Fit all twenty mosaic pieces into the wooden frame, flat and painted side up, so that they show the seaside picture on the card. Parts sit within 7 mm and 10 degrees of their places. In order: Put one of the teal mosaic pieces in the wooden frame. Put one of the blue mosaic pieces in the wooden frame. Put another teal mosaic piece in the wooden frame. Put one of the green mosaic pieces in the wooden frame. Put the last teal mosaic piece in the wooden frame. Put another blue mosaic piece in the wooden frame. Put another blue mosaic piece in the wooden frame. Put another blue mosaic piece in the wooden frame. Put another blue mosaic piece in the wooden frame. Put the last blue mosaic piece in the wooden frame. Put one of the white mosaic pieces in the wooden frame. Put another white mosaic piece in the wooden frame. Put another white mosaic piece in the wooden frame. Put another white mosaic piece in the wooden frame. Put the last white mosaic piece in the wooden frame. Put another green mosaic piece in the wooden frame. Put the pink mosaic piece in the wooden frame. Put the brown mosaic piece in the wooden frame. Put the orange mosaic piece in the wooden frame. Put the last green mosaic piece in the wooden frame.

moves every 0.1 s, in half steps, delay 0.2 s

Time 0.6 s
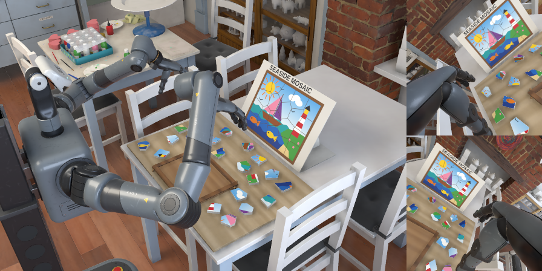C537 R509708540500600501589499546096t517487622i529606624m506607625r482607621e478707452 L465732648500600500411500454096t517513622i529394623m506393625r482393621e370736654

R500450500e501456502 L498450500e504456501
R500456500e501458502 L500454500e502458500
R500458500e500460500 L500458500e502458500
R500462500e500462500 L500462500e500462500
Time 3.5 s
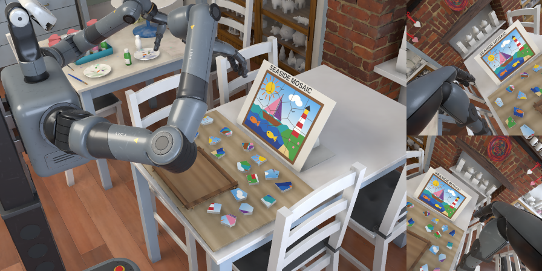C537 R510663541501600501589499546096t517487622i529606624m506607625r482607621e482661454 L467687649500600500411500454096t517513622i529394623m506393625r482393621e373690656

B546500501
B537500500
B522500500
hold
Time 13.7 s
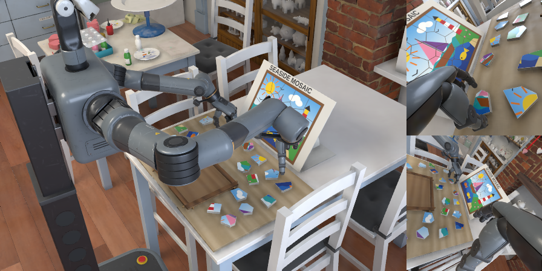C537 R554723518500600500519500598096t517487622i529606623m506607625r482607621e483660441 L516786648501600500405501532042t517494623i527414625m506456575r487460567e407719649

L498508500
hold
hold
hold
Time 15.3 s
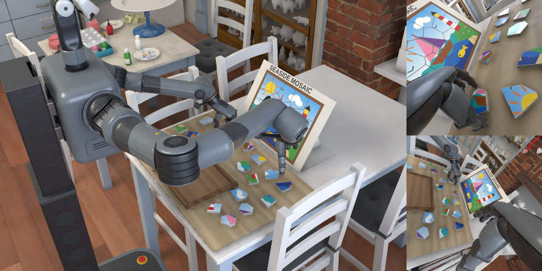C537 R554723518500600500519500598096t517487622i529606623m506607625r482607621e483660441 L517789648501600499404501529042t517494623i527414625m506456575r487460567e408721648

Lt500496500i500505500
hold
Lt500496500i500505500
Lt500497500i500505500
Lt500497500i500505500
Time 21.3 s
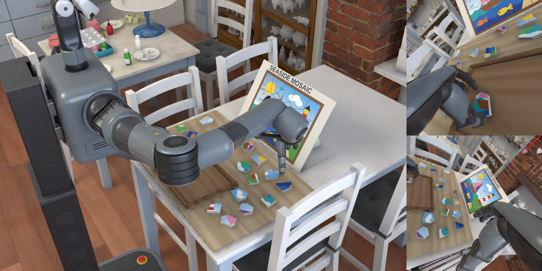C537 R554723518500600500519500598096t517487622i529606623m506607625r482607621e482660441 L468783589498600500461500408034t516489623i527420625m506456573r487460565e374744594

L598484512500512500500e588502512
L612494514500514498500e596496510
L616500515500514498500e596488510
L616500515500514498500e604478537
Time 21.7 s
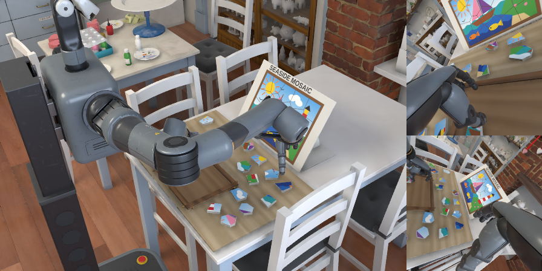C537 R554723518500600500519500598096t517487622i529606623m506607625r482607621e482660441 L487779591498600501454500411034t516489623i527420625m506456574r487460567e389745595

L616500513500514498500e611466567
L616502515500514498500e613452576
L617504519499514498500e605444551
L615504519499514498500e591444515
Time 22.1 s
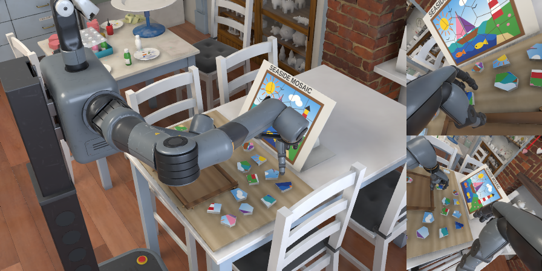C537 R554723518500600500519500598096t517487622i529606623m506607625r482607621e482659441 L512779595498600502445501416034t516489623i527420625m506456575r487460567e412741603

L604508514499512498500e579450491
L588514510499512498500e569450489
L564514508e552456499
L539510508501504496500e534468504
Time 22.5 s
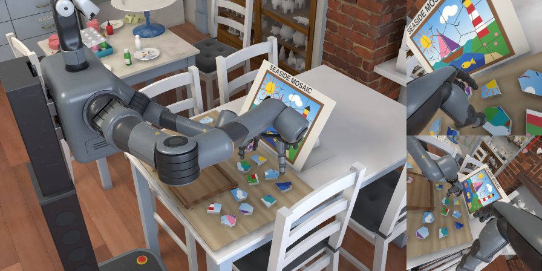C537 R554723518500600500519500598096t517487622i529606623m506607625r482607621e482659441 L536780598499600501438500422034t516488623i527420625m506456575r487460567e433728608

L517506504e514486503
L503502503499502498500e501496502
Le497500503
hold
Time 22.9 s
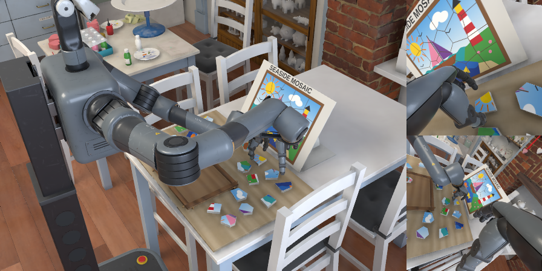C537 R554723518500600500519500598096t517487622i529606623m506607625r482607621e482660441 L544782599500600502435501424034t516488623i527420625m506456575r487460567e441721607

L500502500t501497500i500503500
L500508502
L499514504t501494500i500506500m500500498r500500498
L500520502500498500500t500501500i500501500m500500501r500500501
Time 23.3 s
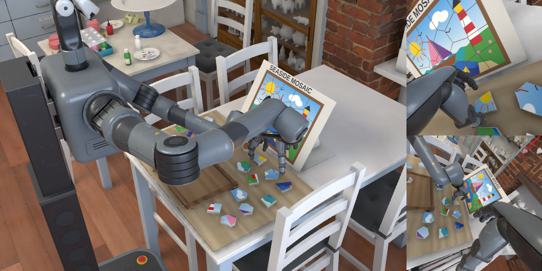C537 R554723518500600500519500598096t517487622i529606623m506607625r482607621e483659441 L544782599500600501435501424032t517487624i526421625m506456575r487460567e441721608

L500524500t500496500i500504500m500500499r500500499e505496497
L500524500t499500500i500499500m500500501r500500501e506496501
L501520504t500499500e503496503
L500510500e502496500
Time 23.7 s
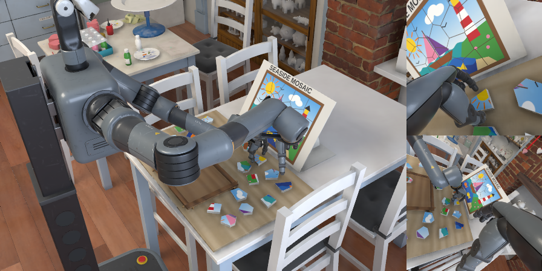C537 R554723518500600500519500598096t517487622i529606623m506607625r482607621e483660441 L543787600500600501436501423027t517484624i526425625m506456574r487460566e442721607

hold
hold
hold
Lt500497500i500503500
Lt500495500i500505500
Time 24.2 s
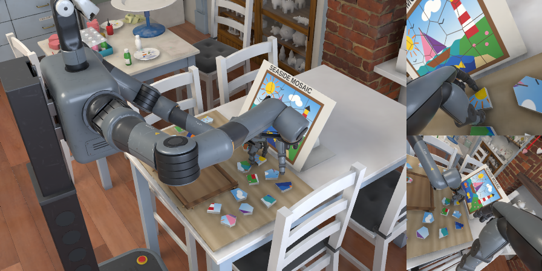C537 R554723518500600500519500598096t517487622i529606623m506607625r482607621e482660441 L544789600501600501436501423027t517484624i526424625m506456575r487460567e442720607

hold
Lt500496500i500505500
Lt500496500i500505500
Lt500499500i500502500
Lt500495499i499505499m500500498r500500498
Lm500500497r500500497
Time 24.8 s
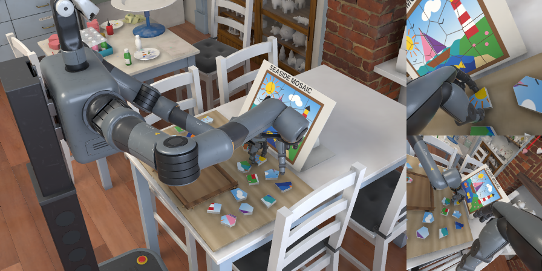C537 R554723518500600500519500598096t517487622i529606623m506607625r482607621e482660441 L544789600501600501436501423021t517480624i526429625m506456575r487460567e442720607

Lt500492499i499507499
L500492500t501493499m500500497r500500497
L498484501500502500500m500500497r500500497
L489476503500508500500m500500497
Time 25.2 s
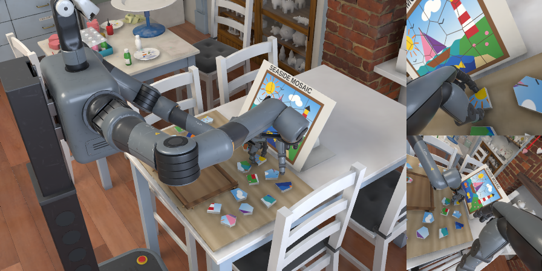C537 R554723518500600500519500598096t517487622i529606623m506607625r482607621e482660441 L543789600500600501436501423020t516479623i526430625m506456572r487460564e442720607

L474472506500518500500m500500497r500500497
L448472510498538501500
L424474514497554503500m500500498r500499498
L405482517499568506500e404514612
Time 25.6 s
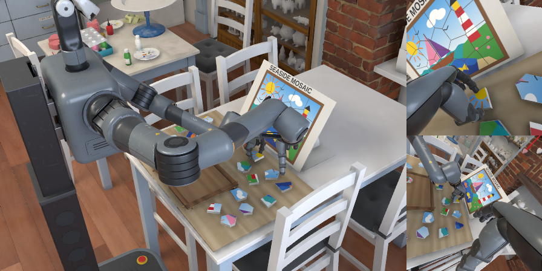C537 R554723518500600500519500598096t517487622i529606623m506607625r482607621e482660441 L540783600501600501428501431020t516479623i526430625m506456568r487460560e439722613

L395494517499578506500e399494615
L388500517498582508500e398474608
L386502517500584508500e408454601
L388500517500584508500e421434591
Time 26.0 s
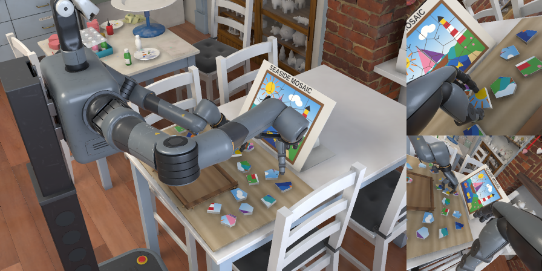C537 R554723518500600500519500598096t517487622i529606623m506607625r482607621e483660441 L519781604498600501403498476020t516479623i526430625m506456567r487459559e418726636

L390502518500582508500e436420583
L401504514500572506500e454418567
L414508513500562506500e469428548
L440510509501546504500e482448530
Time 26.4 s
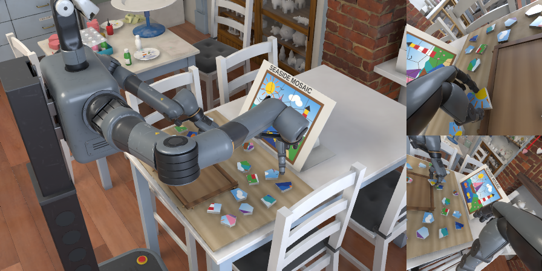C537 R554723518500600500519500598096t517487622i529606623m506607625r482607621e483659441 L495781608494600505407493536020t516479623i526430625m506456567r487459559e400713656

L465510508500528502500
L484506504500512502500
L496502501500504502500
hold
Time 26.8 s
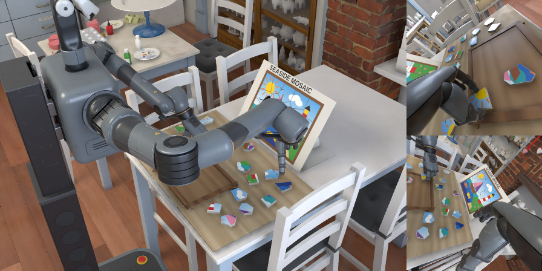C537 R554723518500600500519500598096t517487622i529606623m506607625r482607621e483660441 L483782609494600508422491562020t516479623i526430625m506456567r487459559e395702663

hold
L501502502498496501500
L503504503498494500500
L501510502498496500500
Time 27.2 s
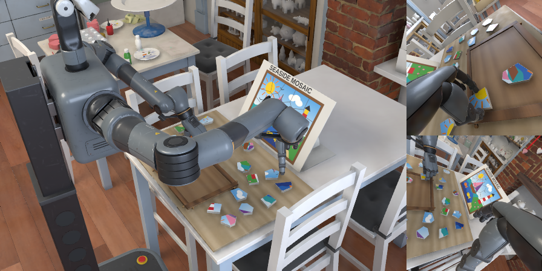C537 R554723518500600500519500598096t517487622i529606623m506607625r482607621e482660441 L483783609494600507422491562020t516479623i526430625m506456567r487459559e395701663

L500516502
L500516500
L500512498
L500506500
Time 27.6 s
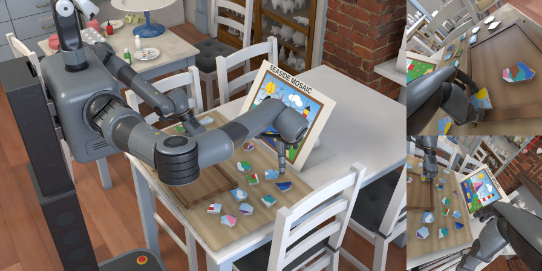C537 R554723518500600500519500598096t517487622i529606623m506607625r482607621e482660441 L483785610493600506421491560020t516479623i526430625m506456567r487459559e395703663

Lt502494499i499507498r500499500
hold
L500500500
Lt501495499i499505499
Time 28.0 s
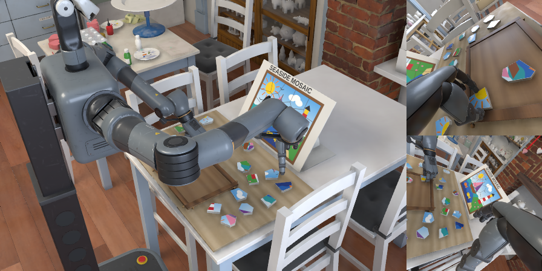C537 R554723518500600500519500598096t517487622i529606623m506607625r482607621e482660441 L483786610494600506421491560020t517479624i526430625m506456567r487458559e395704662

Lt500498500i500501500
Lt499500500i500499500
Lt500501500i500499500
Lt500502500i500498500
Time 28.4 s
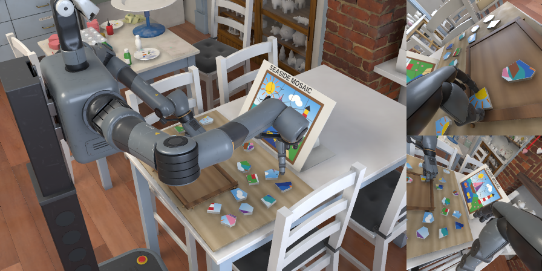C537 R554723518500600500519500598096t517487622i529606623m506607625r482607621e482660441 L483787610494600506421491560020t517480623i526430625m506456567r487458559e395704662

hold
Li500497500m500500501r500501501
Lt500499500i500498500m500500504r500501504
Lt500499500i500499500m500500506r500501505
Lm500500506r500501505
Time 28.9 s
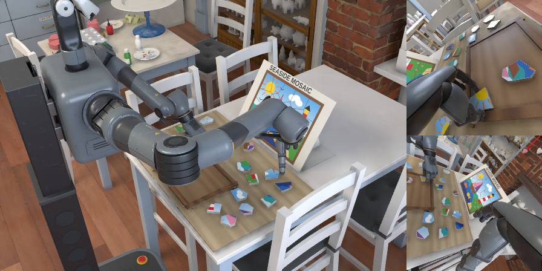C537 R554723518500600500519500598096t517487622i529606623m506607625r482607621e482660441 L483786610494600506421491560024t516482624i526427625m506456567r487458559e395704662

L500496500m500500504r500501504
L500488500
L502480500500498498500m500500501
L511474497500492498500m500500501
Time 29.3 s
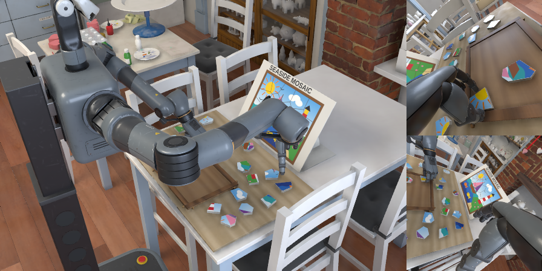C537 R554723518500600500519500598096t517487622i529606623m506607625r482607621e482660441 L483786610494600506421491560023t517481624i526426625m506456573r487460565e395704662

L523472489498484500500
L547476479498470500500
L569482470499456498500
L588490462497444495500
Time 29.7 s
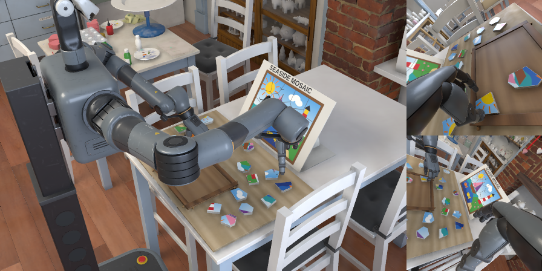C537 R554723518500600500519500598096t517487622i529606623m506607625r482607621e482660441 L486781609494600505417492555023t517481624i526426625m506456575r487460566e395704662

L600496457498436493500
L604500454500434492500
L603504454500434492500e578558404
L593508458500440492500
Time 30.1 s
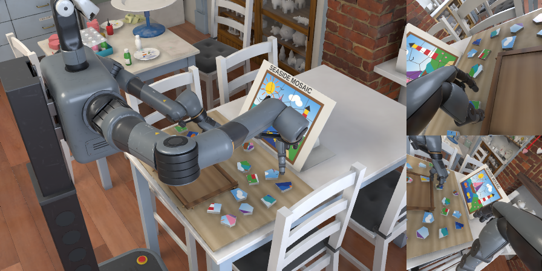C537 R554723518500600500519500598096t517487622i529606623m506607625r482607621e482660441 L504779601495600501402495519023t517481624i526426625m506456575r487460566e405718651

L579512464501448494500
L556512475503464495500
L535510484503478497500
L516506494501490496500
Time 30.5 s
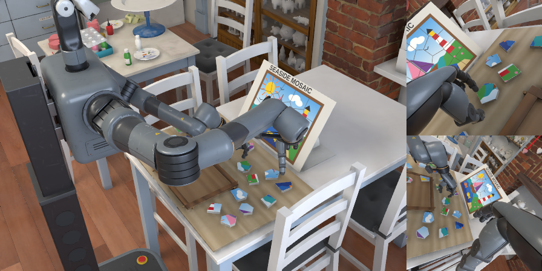C537 R554723518500600500519500598096t517487622i529606623m506607625r482607621e482660441 L524780593499600499403499475023t517481624i526426625m506456575r487460566e421727631

hold
hold
L498500500500500500500
hold
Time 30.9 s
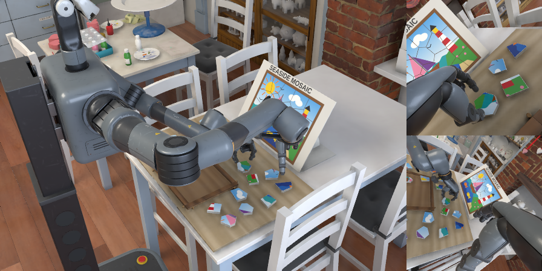C537 R554723518500600500519500598096t517487622i529606623m506607625r482607621e482660441 L529782591501600500406501465023t517481624i526426625m506456575r487460566e426728625

L500500498t500503500i500498500
L500502500t500508500i501492500
Lt500509500i501491500
L500504502
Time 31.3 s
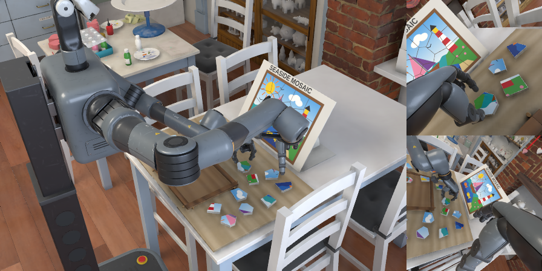C537 R554723518500600500519500598096t517487622i529606623m506607625r482607621e482660441 L529782591501600500406501465025t516482624i526425625m506456575r487460566e425728625

L502506500
L502508500
L500510500
L500518500
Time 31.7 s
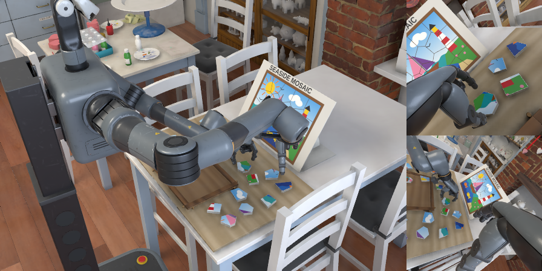C537 R554723518500600500519500598096t517487622i529606623m506607625r482607621e482660441 L529783591501600500406501465037t516490624i527417625m506456575r487460566e426728625

L500524500
L500522500
L500518500
L500512500
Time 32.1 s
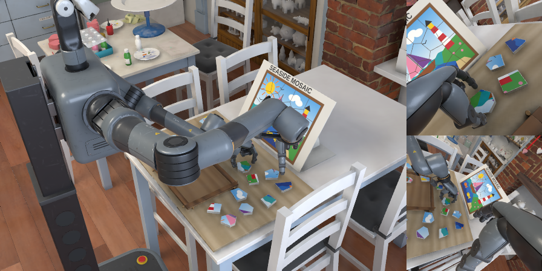C537 R554723518500600500519500598096t517487622i529606623m506607625r482607621e482660441 L529787591501600500406501465037t516490624i527417625m506456575r487460566e425729624

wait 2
Lt501495500i500502500
Lt501493500i500505500
hold
Lt500496500i499505500
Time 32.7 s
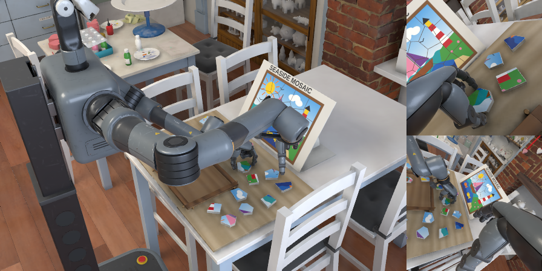C537 R554723518500600500519500598096t517487622i529606623m506607625r482607621e482660441 L529789591501600500406501465037t516490624i527417625m506456575r487460566e425729623

Lt500502500i500505500
Lt500498500i500503500
L500500502t500495499i499505499m500500497r500500498
L500492500i500504499r500500497
L498484500t501492499i500506499m500500497
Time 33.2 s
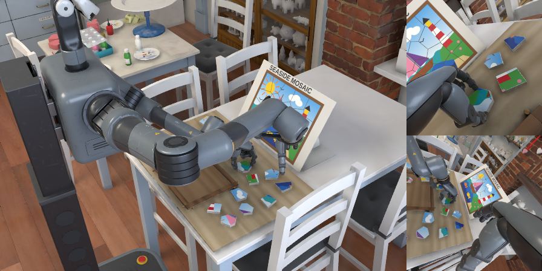C537 R554723518500600500519500598096t517487622i529606623m506607625r482607621e482660441 L529789591501600500406501465031t517487624i526422625m506456575r487460566e425729623

L495476497500508500500t501493500m500500497r500500497e500492516
L489472495500518500500m500500497r500500497e495488528
L482468491500534500500t501494500m500500497e487486542
L470472486500550500500
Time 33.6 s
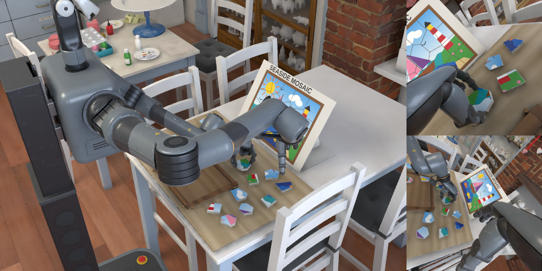C537 R554723518500600500519500598096t517487622i529606623m506607625r482607621e482660441 L529785590501600500405501469029t516485623i526423625m506456571r487460562e425729624

L461484482500564500500m500500497r500499498
L458494479500572500500
L456500478500574502500
L456500478500576502500
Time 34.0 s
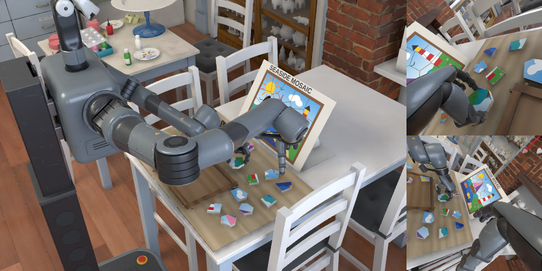C537 R554723518500600500519500598096t517487622i529606623m506607625r482607621e482660441 L522781587501600500400501508029t516485624i526423625m506456567r487459560e421725635

L456500478498576501500
L456500478498576501500
L456500478498576501500
L458500479500576502500
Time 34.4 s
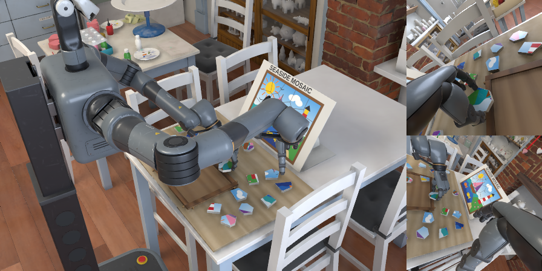C537 R554723518500600500519500598096t517487622i529606623m506607625r482607621e482660441 L513781582501600500420501560029t516485624i526423625m506456566r487459559e421714646

L458500479500576502500
L458500479500576502500
L458498477500576502500
L458498477500578502500
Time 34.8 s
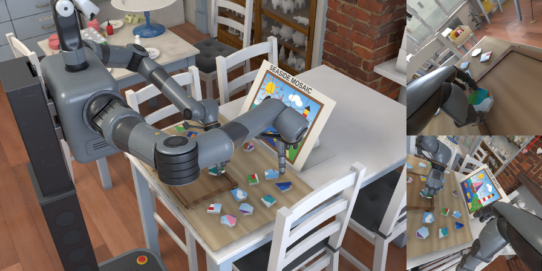C537 R554723518500600500519500598096t517487622i529606623m506607625r482607621e482660441 L503781578501600499465501594029t516485624i526423625m506456566r487459559e430701650

L456500477500578502500
L458498477500576502500
L458498477500576502500
L458500477501574502500
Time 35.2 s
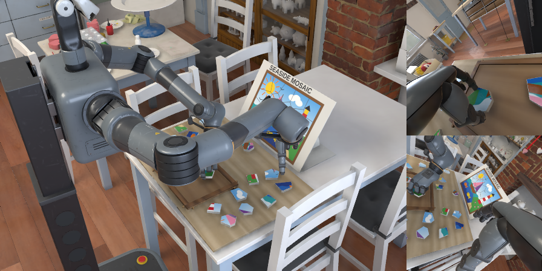C537 R554723518500600500519500598096t517487622i529606623m506607625r482607621e482660441 L494781573500600499522501598029t516485624i526423625m506456566r487459559e436700646

L460506478501568502500e536498457
L468510481501560502500e531498458
L476510488501542502500e520502468
L485510492500526502500e512502478
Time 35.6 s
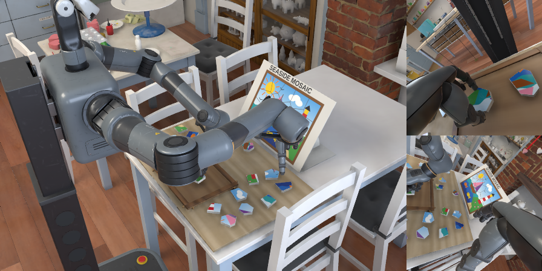C537 R554723518500600500519500598096t517487622i529606623m506607625r482607621e482660441 L486781568499600499564501577029t516485624i526423625m506456566r487459559e443701637

L493506496500512500500e507502489
hold
hold
hold
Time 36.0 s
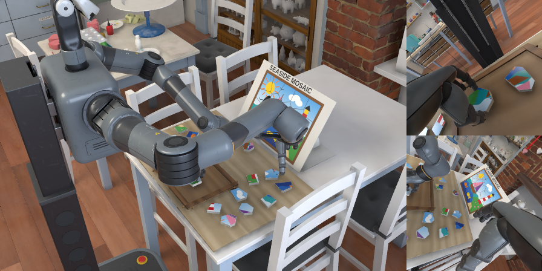C537 R554723518500600500519500598096t517487622i529606623m506607625r482607621e482660441 L483783566498600500580502561029t516485624i526423625m506456566r487459559e446701632

L502500499500498500500
L502504499
L500510498500498500500
L500514498
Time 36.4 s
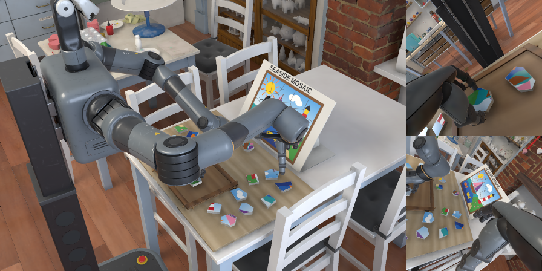C537 R554723518500600500519500598096t517487622i529606623m506607625r482607621e482660441 L483783566498600500579502561029t516485624i526423625m506456566r487459559e446701632

L500514500
L500512502
L500506500500500498500
L500502500
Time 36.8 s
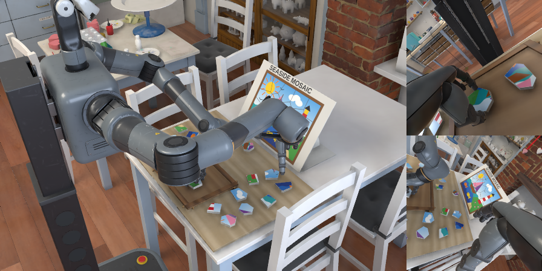C537 R554723518500600500519500598096t517487622i529606623m506607625r482607621e482660441 L483786566498600500579502562029t516485624i526423625m506456566r487459559e446703631

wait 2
Lt501495500i499505500r500499500
Lt501498500i500502500
Lt500501500i500499500r500501500
Lt500501500i500499500r500501500
Lt500502500i500498500
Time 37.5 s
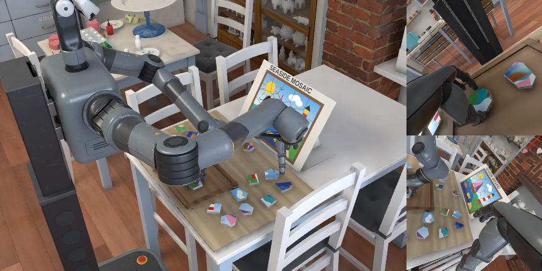C537 R554723518500600500519500598096t517487622i529606623m506607625r482607621e482660441 L483787566499600500579501562029t516485624i526422625m506456566r487458559e446703631

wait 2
Lm500500503r500500502
Lm500500505r500500505
L500498500m500500506r500500506
L500496500m500500505r500500505
L500488500m500500504
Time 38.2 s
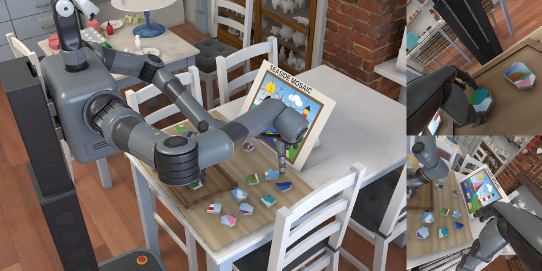C537 R554723518500600500519500598096t517487622i529606623m506607625r482607621e482660441 L483787566499600500579501562033t516487624i527420625m506456569r487459561e446703631

L500480502
L498476514r500500501
L495474528
L491474553500498502500
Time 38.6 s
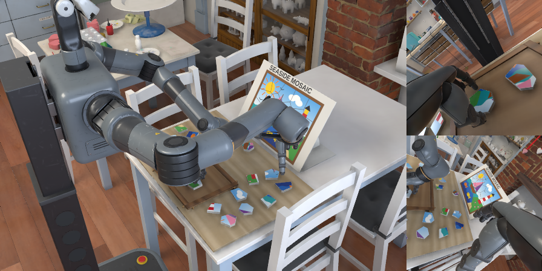C537 R554723518500600500519500598096t517487622i529606623m506607625r482607621e482660441 L483784566499600500579501562033t516487624i527420625m506456574r487459566e446702632

L486478579500496502500e469476556
L481488600500494500500e457474565
L480498611500494500500e449478563
L479502614500494502500e449482555
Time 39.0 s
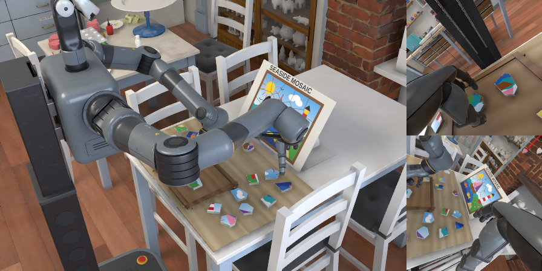C537 R554723518500600500519500598096t517487622i529606623m506607625r482607621e482660441 L481779577499600500578501563033t516487624i527420625m506456575r487460567e441698641

L481500617500494502500e448480549
L481500615e450480543
L479500614500496500500e451480537
L479500616502494500500e455482532
